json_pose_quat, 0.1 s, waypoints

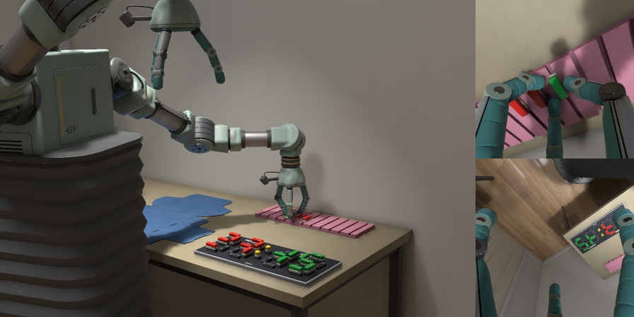R 382 -65 507, 0 0 -100, 0 100 0, 142, tips 0 -82 147, 71 41 147, -71 41 147. L 408 635 30, 0 0 -100, -94 35 0, 27, tips 0 21 147, 19 -11 146, -19 -11 146. Base. Camera 898 -1109 590, -35 91 -21, 94 35 -3
{"right": {"position": [0.382, -0.065, 0.507], "rotation": [0.001, 0.000, -1.000, 0.001], "gripper": 0.142, "thumb": [0.000, -0.082, 0.147], "index": [0.071, 0.041, 0.147], "middle": [-0.071, 0.041, 0.147]}, "left": {"position": [0.408, 0.635, 0.030], "rotation": [0.001, 0.571, -0.821, -0.001], "gripper": 0.027, "thumb": [0.000, 0.021, 0.147], "index": [0.019, -0.011, 0.146], "middle": [-0.019, -0.011, 0.146]}, "base": [0.000, 0.000, 0.000]}

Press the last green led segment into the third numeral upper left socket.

{"right": {"position": [0.383, -0.065, 0.507], "rotation": [0.001, 0.000, -1.000, 0.000]}, "left": {"position": [0.407, 0.636, 0.029], "gripper": 0.017, "thumb": [0.000, 0.015, 0.146], "index": [0.015, -0.009, 0.146], "middle": [-0.014, -0.008, 0.146]}}
